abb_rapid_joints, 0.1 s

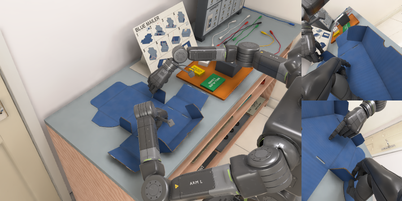R joints 83 24 -81 65 98 -52 -62, 635 -57 51, 34 -1 -94, 4 100 0, 0, tips 17 36 106, 19 52 107, 7 44 74, -10 40 66, -21 39 59. L joints 57 34 -53 92 81 -74 -37, 492 92 14, 1 1 -100, -16 99 0, 68, tips 16 9 123, 15 -104 124, 6 -44 75, -10 -40 66, -22 -39 60. Torso joints 251. Base. Camera 28 738 952, 45 -56 -69, -78 -63 0
T_ROB_R: MoveAbsJ [82.6,24.1,-81.0,64.9,98.0,-51.9,-61.6], vmax, fine, tool0;
T_ROB_R: g_MoveTo 0.0;
T_ROB_R: Set_thumb [17.4,35.8,106.1];
T_ROB_R: Set_index [19.2,52.3,107.3];
T_ROB_R: Set_middle [6.5,43.7,73.6];
T_ROB_R: Set_ring [-10.2,40.0,65.5];
T_ROB_R: Set_little [-21.2,39.0,59.3];
T_ROB_L: MoveAbsJ [57.4,33.6,-52.7,92.0,80.7,-73.5,-36.8], vmax, fine, tool0;
T_ROB_L: g_MoveTo 67.9;
T_ROB_L: Set_thumb [15.6,9.2,122.7];
T_ROB_L: Set_index [15.5,-103.9,124.1];
T_ROB_L: Set_middle [6.2,-43.6,74.6];
T_ROB_L: Set_ring [-9.6,-40.0,65.9];
T_ROB_L: Set_little [-21.7,-39.1,59.6];
Set_torso [250.8];
Set_base [0.0,0.0,0.0];

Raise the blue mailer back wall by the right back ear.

T_ROB_R: MoveAbsJ [83.4,26.0,-81.4,69.4,96.7,-51.8,-58.0], vmax, fine, tool0;
T_ROB_R: Set_thumb [18.2,42.3,103.0];
T_ROB_R: Set_index [19.9,46.5,104.4];
T_ROB_R: Set_middle [6.5,43.7,70.7];
T_ROB_R: Set_ring [-10.2,39.9,62.7];
T_ROB_R: Set_little [-20.2,39.0,56.3];
T_ROB_L: MoveAbsJ [57.4,33.3,-53.8,91.2,79.6,-74.3,-36.9], vmax, fine, tool0;
T_ROB_L: g_MoveTo 53.1;
T_ROB_L: Set_thumb [14.0,7.4,123.0];
T_ROB_L: Set_index [17.3,-91.4,127.1];
T_ROB_L: Set_middle [6.2,-43.5,74.8];
T_ROB_L: Set_ring [-9.7,-40.0,66.0];
T_ROB_L: Set_little [-21.5,-39.1,59.7];
Set_base [0.0,-0.1,0.0];
